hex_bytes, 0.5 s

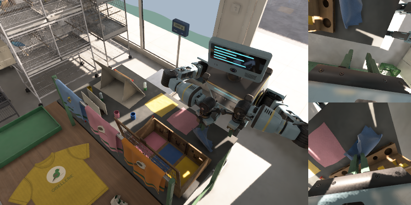R 302 1096 848, 1 100 -1, 47 -1 -88, 8. L 465 1058 783, 0 100 -1, 71 0 70, 39. Base. Camera 1242, 0 72 70, 100 0 0

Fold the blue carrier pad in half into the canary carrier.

7138164C37D37DBBD2F42800800800800800800A49800800800
